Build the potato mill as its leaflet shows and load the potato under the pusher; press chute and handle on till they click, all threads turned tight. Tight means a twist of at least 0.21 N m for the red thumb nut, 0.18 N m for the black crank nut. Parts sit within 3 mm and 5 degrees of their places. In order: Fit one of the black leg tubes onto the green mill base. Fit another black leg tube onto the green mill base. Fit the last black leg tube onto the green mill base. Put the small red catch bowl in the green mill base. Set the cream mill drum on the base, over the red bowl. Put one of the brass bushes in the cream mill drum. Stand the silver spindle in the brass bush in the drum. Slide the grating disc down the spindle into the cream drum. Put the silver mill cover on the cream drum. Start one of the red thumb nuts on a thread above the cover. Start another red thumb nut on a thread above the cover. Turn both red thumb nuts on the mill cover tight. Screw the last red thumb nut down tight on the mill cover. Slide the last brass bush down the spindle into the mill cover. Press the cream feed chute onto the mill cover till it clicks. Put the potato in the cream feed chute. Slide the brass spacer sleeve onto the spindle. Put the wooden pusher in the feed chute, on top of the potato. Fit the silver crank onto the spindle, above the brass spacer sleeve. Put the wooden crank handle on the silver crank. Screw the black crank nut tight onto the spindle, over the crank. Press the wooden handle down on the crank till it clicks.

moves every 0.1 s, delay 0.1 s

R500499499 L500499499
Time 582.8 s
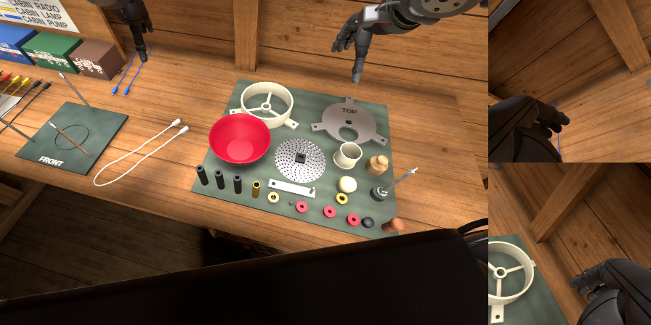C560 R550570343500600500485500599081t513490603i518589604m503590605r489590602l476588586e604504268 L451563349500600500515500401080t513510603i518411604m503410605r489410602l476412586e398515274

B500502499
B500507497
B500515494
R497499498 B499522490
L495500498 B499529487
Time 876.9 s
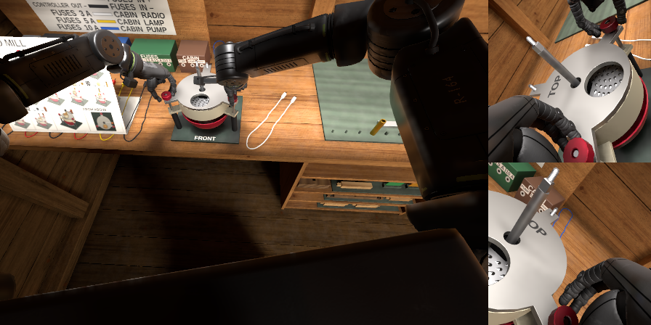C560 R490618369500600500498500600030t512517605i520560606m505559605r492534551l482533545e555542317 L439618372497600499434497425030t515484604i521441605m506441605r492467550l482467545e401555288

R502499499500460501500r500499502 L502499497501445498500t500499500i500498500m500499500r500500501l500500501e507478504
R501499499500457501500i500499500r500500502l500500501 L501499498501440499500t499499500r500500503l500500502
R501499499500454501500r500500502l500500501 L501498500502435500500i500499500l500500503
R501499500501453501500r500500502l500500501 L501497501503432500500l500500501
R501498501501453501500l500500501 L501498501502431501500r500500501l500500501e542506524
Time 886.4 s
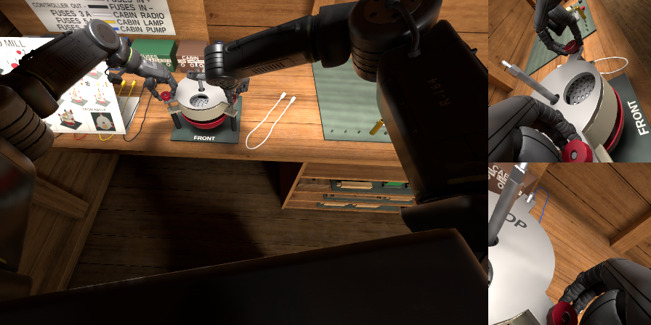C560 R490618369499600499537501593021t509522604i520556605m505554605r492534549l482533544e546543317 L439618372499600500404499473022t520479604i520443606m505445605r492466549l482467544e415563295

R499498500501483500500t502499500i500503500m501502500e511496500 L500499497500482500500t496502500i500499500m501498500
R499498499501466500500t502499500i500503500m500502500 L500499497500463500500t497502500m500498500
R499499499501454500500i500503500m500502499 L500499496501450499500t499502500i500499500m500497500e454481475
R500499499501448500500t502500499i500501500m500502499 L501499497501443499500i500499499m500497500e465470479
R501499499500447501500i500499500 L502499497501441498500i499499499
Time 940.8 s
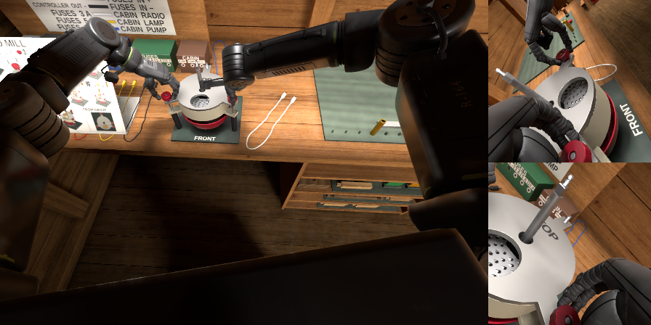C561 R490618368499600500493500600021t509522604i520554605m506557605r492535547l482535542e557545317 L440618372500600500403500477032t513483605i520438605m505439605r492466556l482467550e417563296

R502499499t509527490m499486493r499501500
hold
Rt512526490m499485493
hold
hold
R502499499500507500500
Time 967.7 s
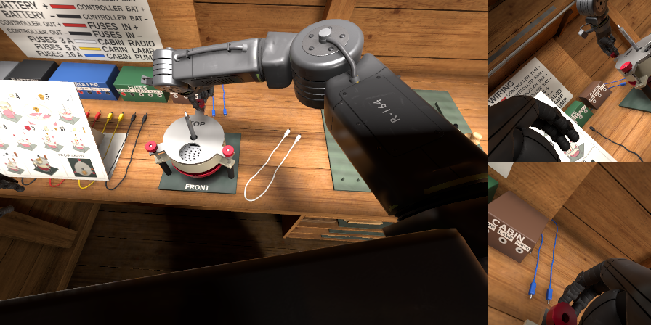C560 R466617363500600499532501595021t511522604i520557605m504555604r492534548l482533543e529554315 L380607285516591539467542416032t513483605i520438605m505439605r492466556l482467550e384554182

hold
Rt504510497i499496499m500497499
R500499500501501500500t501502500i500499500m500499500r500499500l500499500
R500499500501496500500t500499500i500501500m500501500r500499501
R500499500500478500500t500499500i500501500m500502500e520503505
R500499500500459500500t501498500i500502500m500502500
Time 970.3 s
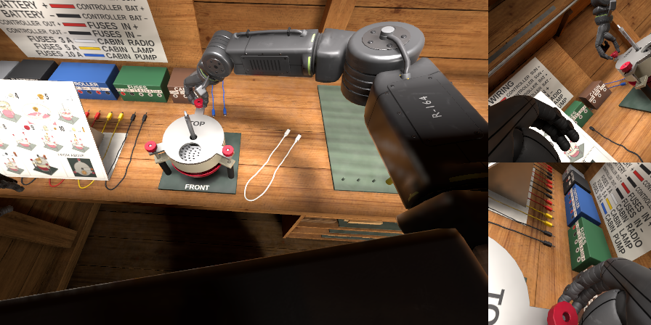C560 R466617363502600499423502563021t511524604i521557606m505556605r491534552l483533547e550554318 L379606285516591539467542416032t513483605i520438605m505439605r492466556l482467550e384554181

R500499499502561501500
R500499499502562500500r500500498l500500498
R500499499502562500500e450502492
R500499499502556500500t503510498i499495499m500496499
R500498499502539499500t501503500i500499500m500499500r500500501l500500501
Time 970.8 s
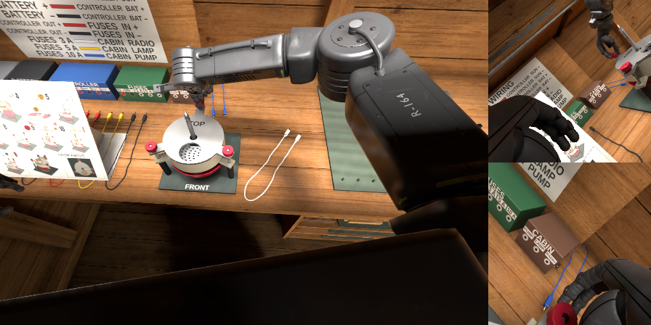C560 R466617363500600499500501600021t511523604i521557606m505555605r492533550l482533545e537552317 L379606285516591539467542416032t513483605i520438605m505439605r492466556l482467550e384554182

R500499499501516499500t501500500i500501500m500501500e485507495
R501499499501485500500t501499500i500502500m500502500e513507504
R501499499500461500500t501499500i500503500m500502500
R502499499500446501500t501498500i500503500m500503500
R502499499500441501500i500503500
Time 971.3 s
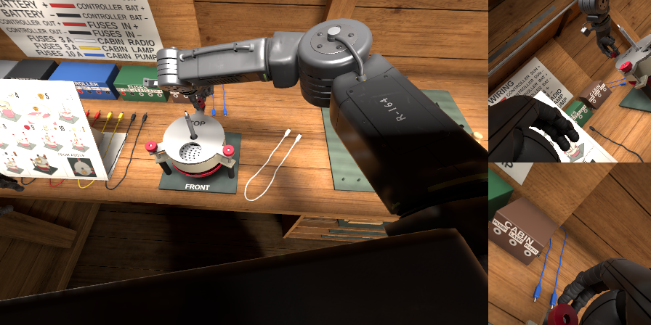C560 R466616363501600500514500599026t510520605i521559606m505558606r492533550l482533546e534553317 L380606285516591539467542416032t513483605i520438605m505439605r492466556l482467550e384554181

R502499499500439501500e541498504
R501499499500439501500
R501499499500439501500t501500500r500500501l500500501
R501498499501439502500i499499500r500501503l500500503
R501498500501439502500l501499502
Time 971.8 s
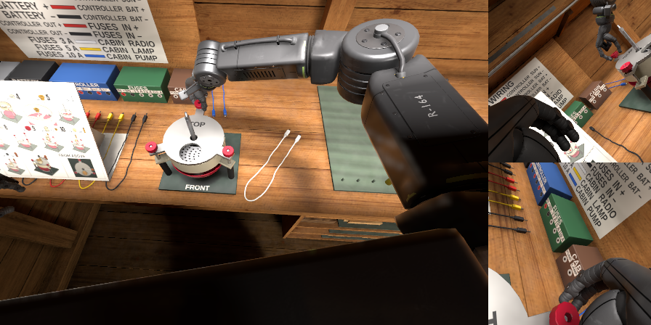C560 R466618363502600499434503575030t511519605i521562606m505560606r492533551l482533546e549555318 L380607285516591539467542416032t513483605i520438605m505439605r492466556l482467550e384554182

R501498501500439503500r500500502l500500501
R501498501500438502500r500500501l500500501
R500499499499443503500t501505500i500494500m500496500r500500502l500500502
R500499498500460503500t501506500i500493500m500494500
R500499497500484502500i500498499
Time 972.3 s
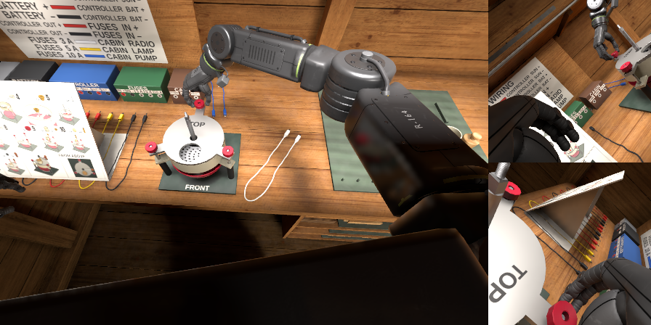C560 R466617363501600500400501491026t512521605i520560606m505559606r492534554l482533549e540566316 L379607285516591539467542416032t513483605i520438605m505439605r492466556l482467550e384554181

R502499498501515500500t501504499i500496499m500499499
R503499499501539499500t501511497i499495498m500498498r500500499l500500499e536488506
R502499498501553500500t502515495i499492498m500495497r500500497l501500498
R502499498500559502500t502516496i499491498m500493498
R501499498500560502500m499492498l501501498
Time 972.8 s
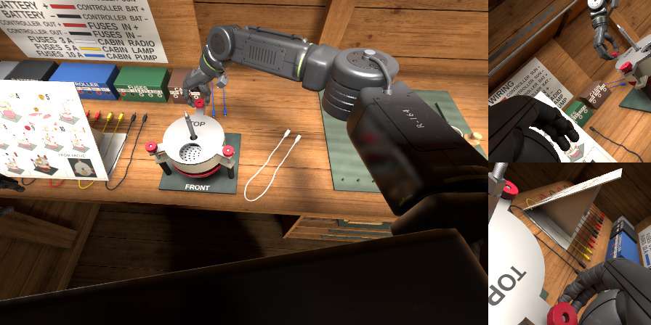C560 R466617363503600500403502525023t512523604i520558606m506558605r492534553l482533549e550559318 L380606285516591539467542416032t513483605i520438605m505439605r492466556l482467550e384554181

R501499498500561502500t501514496r500500498l501500498
R500499498501561502500i498491498r500500498l500500498
R500499499502561501500m500492497r500500498l500500498e472488499
R501499499502561501500
R501499499502562500500t503514496r500500498l500500498e457499495
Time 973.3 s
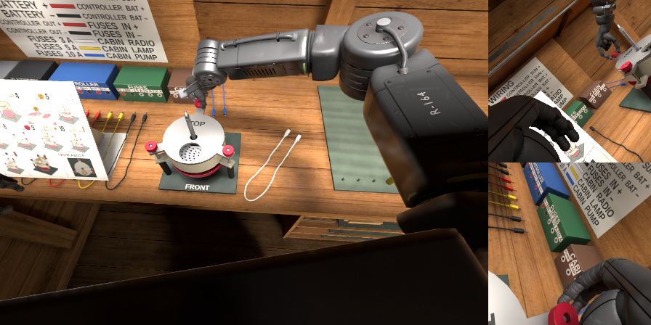C560 R466617363501600499449502586022t511523604i521557606m505558605r492534551l482533546e547552318 L380606285516591539467542416032t513483605i520438605m505439605r492466556l482467550e384554181

R501499499501562500500e450501492
R501498499501556500500
R501498499501538499500t503516496m500494498r500501498l500501499
R501499499500520499500
hold
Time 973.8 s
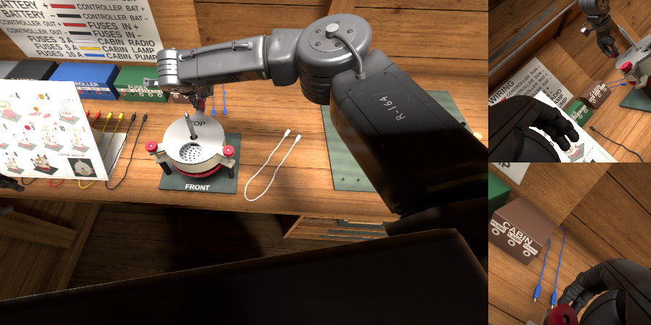C560 R466617363500600500529500596022t511521604i520556606m505557605r492534548l482534544e529553315 L380607285516591539467542416032t513483605i520438605m505439605r492466556l482467550e384554182

hold
Rr499501499l500501499
Rt503513497i499495499m500496499
R502499499500501500500t501506499i499498499m500498499r500501500
Rt500499500i500500499m500500499r501499501l500499501
R501499499500488500500t500499500i500501500m500501500l500499501e512507503
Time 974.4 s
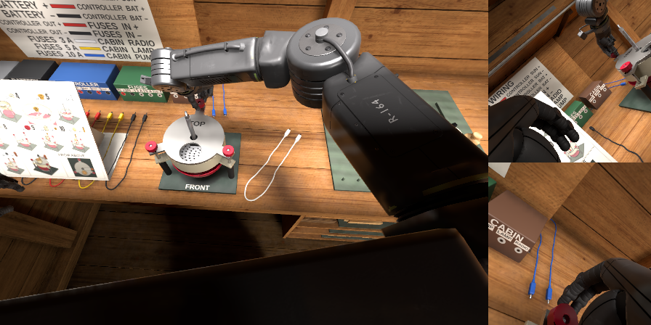C560 R466617363500600500533500594024t511521605i520557606m505557605r492535547l482535543e528553315 L380606285516591539467542416032t513483605i520438605m505439605r492466556l482467550e384554182

R501499499500468500500t500498500i500501500m500502500
R502499499500451500500t500498500i500502500m500502500
R503499499500442501500i500502500m500502500
R502499499500439501500t500499500m500501500e543500506
R502499498500438501500i500501500r500500502l500500501
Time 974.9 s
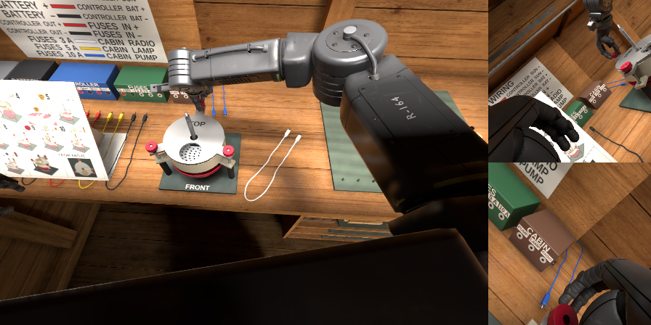C560 R466617363501600499489501599029t511518605i520559605m505560605r492534548l481534543e540554318 L380607285516591539467542416032t513483605i520438605m505439605r492466556l482467550e384554182

R501499498500438501500t501500500r499500503l500500503
R501498499500438502500
R501498501500439502500l500500501
R501498501500439503500r500500502l500500501
R501498501500438503500
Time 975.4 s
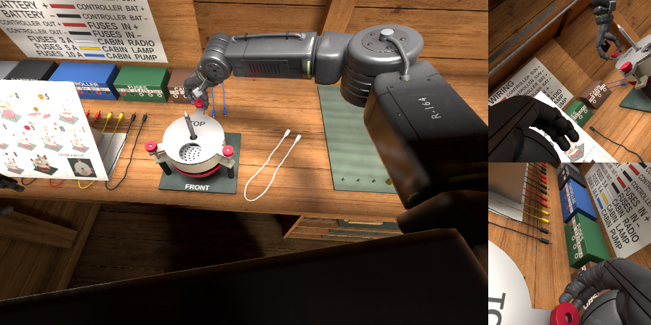C560 R466617363503600499416503554030t512518605i520560605m505560605r492534551l481534546e551557318 L379606285516591539467542416032t513483605i520438605m505439605r492466556l482467550e384554181

R501499500500438502500t501502500i500499500m500499500r500500504l501499504
R500499498500451503500t501506500i500495500m500495500
R500499496500470502500r500500503
R501499497500500501500t500505500i499494500m500495500e502498500
R502499498501528500500t500503500i499498500m500499500e529493505
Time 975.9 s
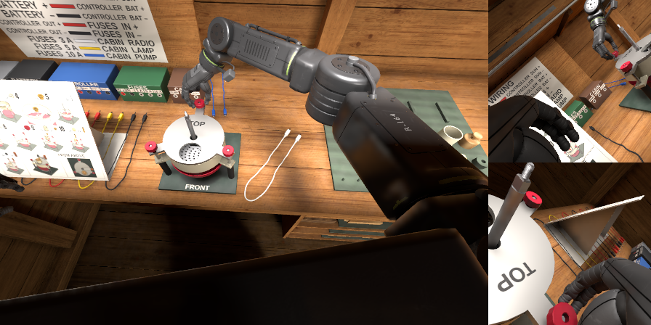C560 R466617363500600500402500482024t513521605i521558606m505557605r492534555l482533550e539566316 L380607285516591539467542416032t513483605i520438605m505439605r492466556l482467550e384554181

R503499499501548500500t501509498i499497499m500498499r500500499l500500499
R502500498500558501500t502515496i499494498m500495498r500500497l500500498e535473505
R501500498500561502500t503516495i499491497m500493497l501500498
R500499497500561502500i499490497m500491497l501500498
R500499497501560502500r500500498l501500498
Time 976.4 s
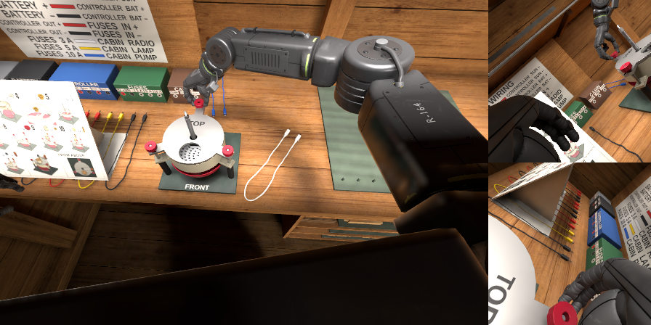C560 R466617363502600500409502541021t512523605i520558605m505557605r492534553l482533548e550558318 L379606285516591539467542416032t513483605i520438605m505439605r492466556l482467550e383554182

R500499498501561501500t503515496r500500498
R500499498502562501500t504515496i498491498r500500498l500500498
R500498499502562501500e461498496
R500499499502562500500r500500498l500500498
R500498499501561500500t504514496i499492498m499493498
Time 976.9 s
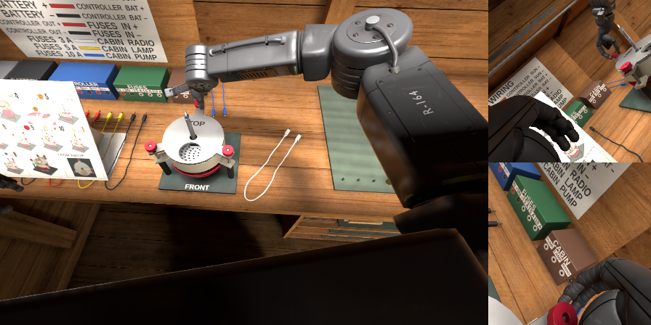C560 R466617363500600499473501596021t511523604i520557605m506556605r492534551l482533546e542551318 L379606285516591539467542416032t513483605i520438605m505439605r492466556l482467550e384554181

R500499499501549499500t502507498i500497499m500497499
R501499499501530499500t500501500i500501500m500501500r500500501l500500501
R501499499500500499500t501500500i500502500m501502500
R501499499500471500500t501500500i500503500m500503500
R502499499500452500500t501499500i500503500m500503500
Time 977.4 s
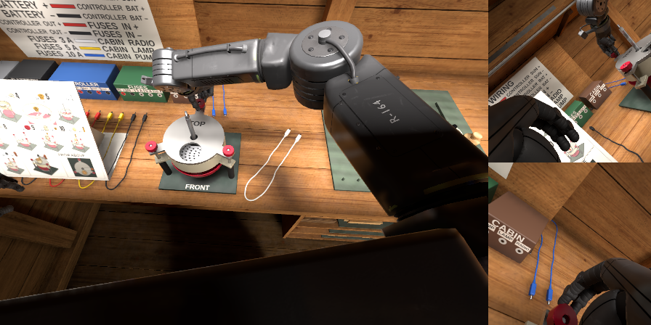C560 R466617363500600500530500595024t510520605i520557605m506557605r492534550l482533545e530554316 L380606285516591539467542416032t513483605i520438605m505439605r492466556l482467550e384554182

R502499499500442500500t501499500
R502499498500439500500t500499500
R501499498500438501500
R501499498500438501500
R501499499500438501500r500500502l500500501
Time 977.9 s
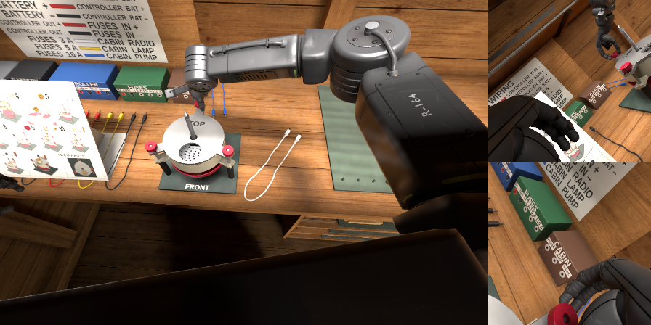C560 R466617363502600499447502585029t511519605i520560605m506560605r492534551l482533546e548554318 L380606285516591539467542416032t513483605i520438605m505439605r492466556l482467550e384554181

R501498501500438502500
R501498501500438502500l500500501
R501498501500438503500t501500500r500500501l500500501
R501499500500439503500t501503500i500499500m500498500r500500503l500500504
R500499498499451503500t501506500i500495500m500495500
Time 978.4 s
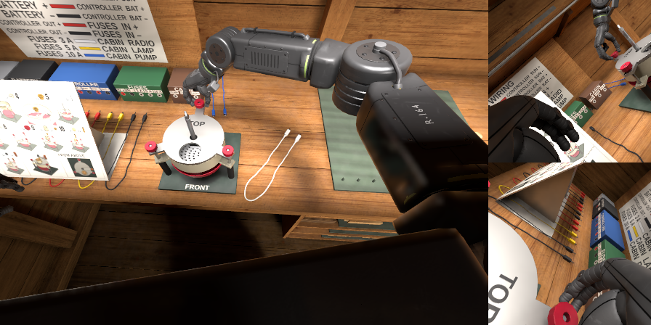C560 R466617363503600500401502513029t512519605i520561605m506560605r492534553l482533547e545564317 L379606285516591539467542416032t513483605i520438605m505439605r492466556l482467550e384554181

R500499497500470502500t501506500m500495500
R501499497500500501500t500503500i499500500m500500499e502497500
R502499498501528500500t500507498i499499499m500498499l501500499
R503500498500548500500t501513496i499497499m500496498r500500498l501500498
R502499498500557501500t502513496i499494499m499494498
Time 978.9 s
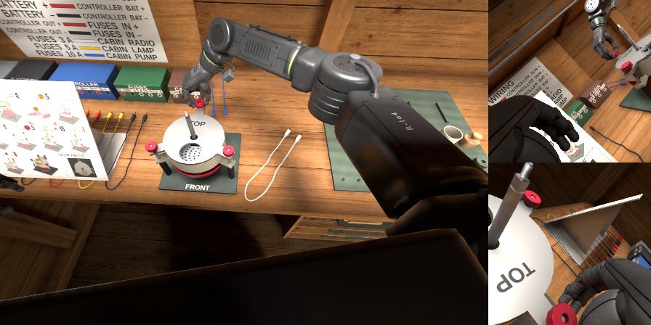C560 R466617363501600500400501492025t512521605i520559605m506558605r492534555l482533550e542564317 L380606285516591539467542416032t513483605i520438605m505439605r492466556l482467550e384554181

R500499497500560502500t503512497i499492499m499493498r500500497l500500498
R500499496501561502500t504513497i499491498m500493498l500500498
R500499497501561502500t504513496m500494498r500500498
R500499498501561501500r500500498l501500498e477484500
R499498498501562501500r500500498
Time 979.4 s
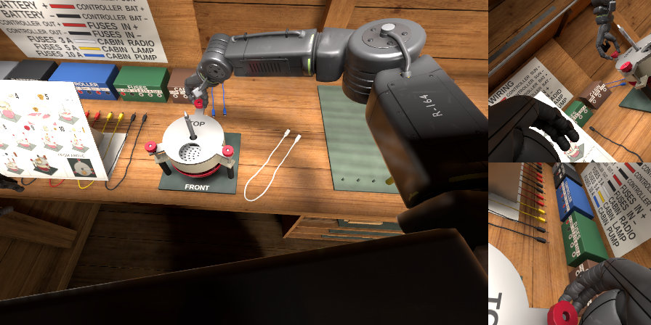C560 R467617363501600499428502569021t510524604i520558605m505556605r492534552l482533547e550553318 L379606285516591539467542416032t513483605i520438605m505439605r492466556l482467550e384554181

R499498499502562500500r500500498l500500498e459497496
R499498499502562500500e452500493
R499498499502561500500t506514496i499493498r500501498l500500498
R500498499502548499500
R500498499501529499500
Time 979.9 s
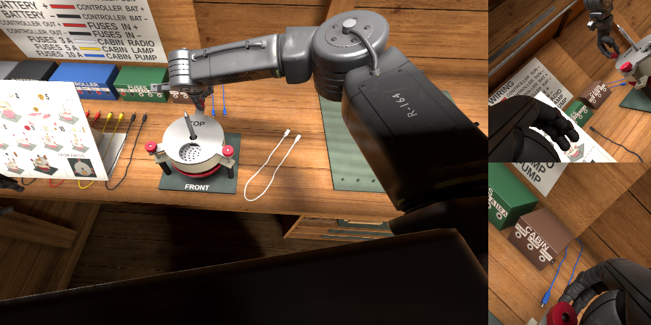C560 R466617363499600499516501599021t510523604i520557605m505555605r492534549l482533544e531553316 L379606285516591539467542416032t513483605i520438605m505439605r492466556l482467550e384554182

hold
Rr499501499l500501500
hold
hold
R500498500500501500500t504510498i499496499m500497499
